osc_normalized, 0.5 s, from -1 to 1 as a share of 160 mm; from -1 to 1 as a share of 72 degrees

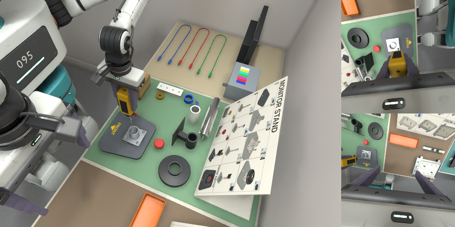R 380 -200 357, 0 0 -100, 0 -100 0, 128. L 340 111 175, 0 -1 -100, -100 6 0, 42. Base. Camera 607 -271 770, -16 55 -82, 94 33 4

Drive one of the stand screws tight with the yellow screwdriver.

[0.000, 0.000, 0.000, 0.000, 0.000, 0.000, -1.00, 0.002, 0.003, -0.071, 0.000, 0.000, 0.000, 0.50, 0.000, 0.000, 0.000]
